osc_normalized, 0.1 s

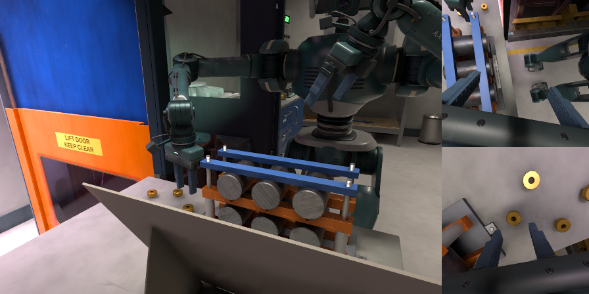R 500 -308 80, -1 0 -100, -26 -97 0, 44. L 388 20 327, -19 -46 -87, -93 37 1, 110. Base. Camera 1044 106 417, -83 -46 -31, -48 88 -2

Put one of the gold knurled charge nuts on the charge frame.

[0.012, 0.000, -0.089, 0.000, 0.000, 0.000, 0.21, 0.000, 0.000, 0.000, 0.000, 0.000, 0.000, -1.00, 0.000, 0.000, 0.000]
